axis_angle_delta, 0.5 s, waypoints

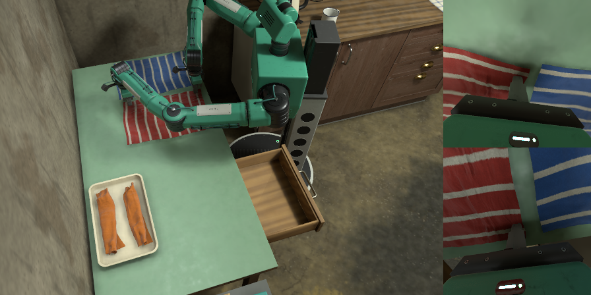R 421 -102 814, 0 0 -100, 29 -96 0, 0. L 738 -5 814, -1 -2 -100, 30 -96 1, 0. Base. Camera 298 1247 2139, -1 -60 -80, -100 -1 2

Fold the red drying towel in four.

right position: 0.1 -0.1 1.0; rotation: 0.87 0.49 0.00 1.2; gripper: 2.7
left position: 0.0 -0.3 1.0; rotation: 0.94 0.33 -0.01 1.5; gripper: 2.7
base: 0.0 0.0 0.0
